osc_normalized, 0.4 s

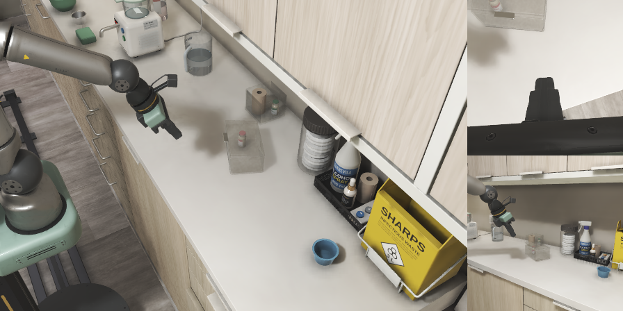R 430 -131 189, 47 -16 -87, -25 -97 5, 0. Base. Camera 77 -1027 1024, 37 62 -69, 86 -50 0

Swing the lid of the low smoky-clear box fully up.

[0.190, 0.195, -0.267, -0.049, -0.205, -0.107, 1.00, 0.000, 0.000, 0.000]
